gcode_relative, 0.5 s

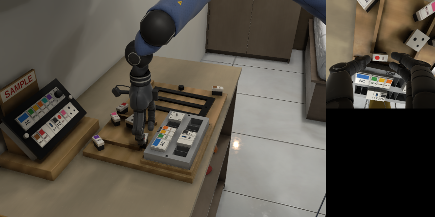R 807 58 73, -1 0 -100, 1 -100 0, 52, tips 0 -38 177, 15 37 178, -15 36 178. Base. Camera 587 876 697, 16 -83 -54, -98 -18 -1

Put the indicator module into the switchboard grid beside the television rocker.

G91 G1 X-0.3 Y-0.2 Z-11.2 A0.0 B0.0 C0.0 S39.3
M100 (thumb) 0.0 0.4 0.0
M100 (index) 0.0 -5.3 0.2
M100 (middle) 0.0 -4.9 1.2
